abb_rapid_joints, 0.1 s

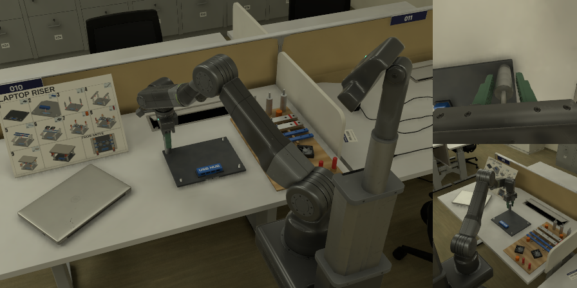R joints -30 61 53 0 65 123, 664 277 63, 0 0 -100, 100 -5 0, 37. Torso joints 454. Base. Camera -844 581 1213, 75 -25 -61, -33 -94 -2
MoveAbsJ [-30.2,61.5,53.2,0.0,65.4,123.0], vmax, fine, tool0;
g_MoveTo 37.2;
Set_torso [454.0];
Set_base [0.0,0.0,0.0];

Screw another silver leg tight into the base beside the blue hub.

MoveAbsJ [-30.3,59.8,52.7,0.0,67.5,123.0], vmax, fine, tool0;
Set_base [-0.2,0.0,0.0];
